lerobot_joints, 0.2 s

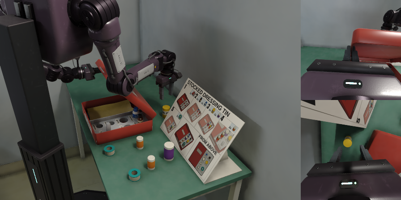R joints 12 -1 -8 79 18 -91 88, 510 -193 153, 0 0 -100, -99 16 0, 57. L joints -30 35 -25 103 12 26 19, 411 142 245, 87 -48 -2, -48 -87 0, 3. Torso joints 945. Base. Camera -543 -898 868, 68 52 -51, 61 -79 0
{"right_j1.pos": 12.2, "right_j2.pos": -1.1, "right_j3.pos": -7.5, "right_j4.pos": 78.7, "right_j5.pos": 18.4, "right_j6.pos": -91.1, "right_j7.pos": 88.3, "right_grip.pos": 52, "left_j1.pos": -30.3, "left_j2.pos": 35.1, "left_j3.pos": -25.3, "left_j4.pos": 103.2, "left_j5.pos": 12.1, "left_j6.pos": 25.7, "left_j7.pos": 19.2, "left_grip.pos": 3, "t1.pos": 944.6, "forward.pos": 0.0, "left.pos": 0.0, "turn_left.pos": 0.0}

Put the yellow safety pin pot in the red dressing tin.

{"right_j1.pos": 15.2, "right_j2.pos": -2.6, "right_j3.pos": -6.6, "right_j4.pos": 71.9, "right_j5.pos": 17.9, "right_j6.pos": -87.0, "right_j7.pos": 88.2, "right_grip.pos": 52, "left_j1.pos": -30.2, "left_j2.pos": 35.1, "left_j3.pos": -25.3, "left_j4.pos": 103.3, "left_j5.pos": 11.9, "left_j6.pos": 25.3, "left_j7.pos": 19.4, "left_grip.pos": 0, "t1.pos": 944.6, "forward.pos": 0.0, "left.pos": 0.0, "turn_left.pos": 0.0}
